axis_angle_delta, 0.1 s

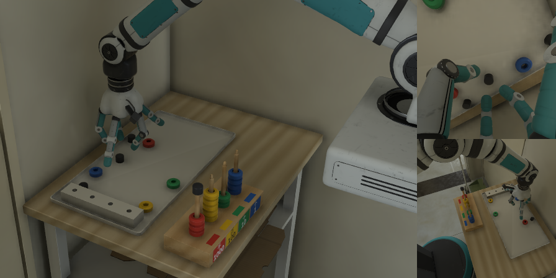R 710 27 80, -1 0 -100, 100 -4 -1, 42, tips 0 -29 147, 113 -36 129, 17 24 146, -17 24 147, -108 -35 133. Base. Camera -53 1099 915, 38 -76 -53, -89 -46 3

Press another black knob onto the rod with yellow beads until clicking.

position: 2.2 -1.3 -1.9; rotation: -0.22 -0.97 -0.08 0.5; thumb: 0.0 0.1 -0.1; index: 0.0 0.0 0.0; middle: 0.0 0.0 0.0; ring: 0.0 0.0 -0.1; little: -0.3 -0.1 -0.3
base: 0.0 0.0 0.0
